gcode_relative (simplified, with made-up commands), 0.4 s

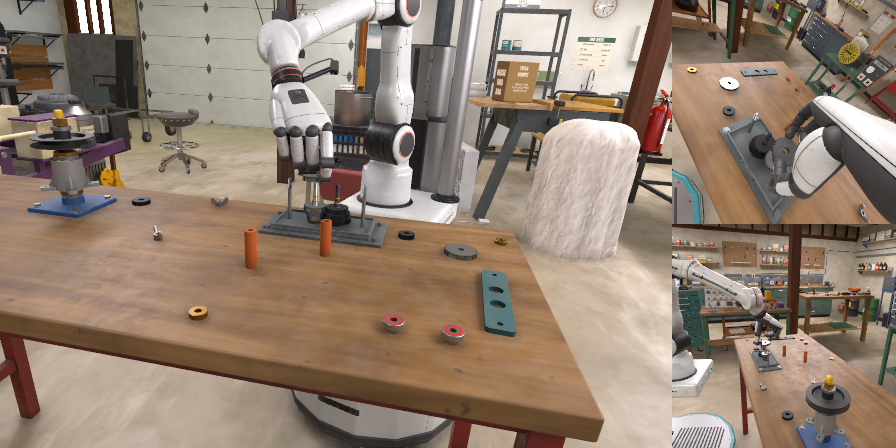R 511 15 107, -11 9 -99, 71 71 -2, 26, tips 24 34 156, 23 99 156, 9 64 89, -15 61 80, -31 60 72. Base. Camera 1264 429 334, -84 -41 -35, -46 89 5

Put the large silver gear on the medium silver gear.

G91 G1 X-0.3 Y0.7 Z-3.8 A-3.9 B4.0 C0.5 S11.1
